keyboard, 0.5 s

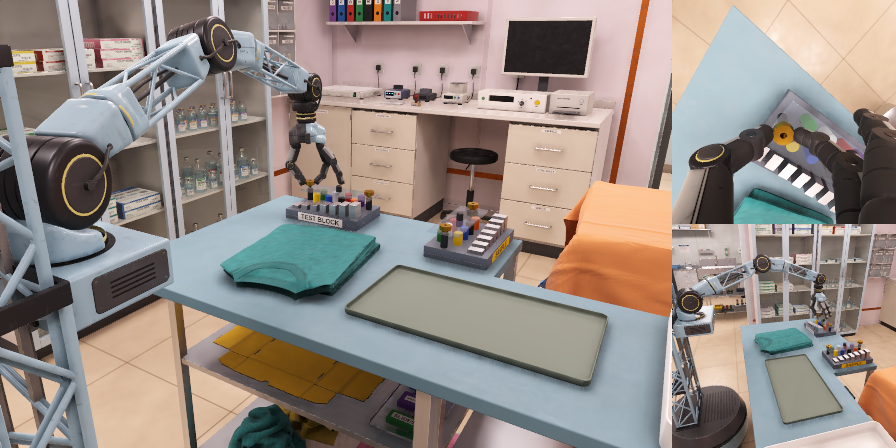R -80 434 1625, 5 100 1, 100 -5 8, 23, tips 0 -25 176, 30 95 177, 0 21 178, -30 94 176. Base. Camera 537, 0 34 94, 100 0 0

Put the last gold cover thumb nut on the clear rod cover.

> z8 thumb 0 -8 1 index 0 3 -1 middle 0 9 1 ring 0 5 -1
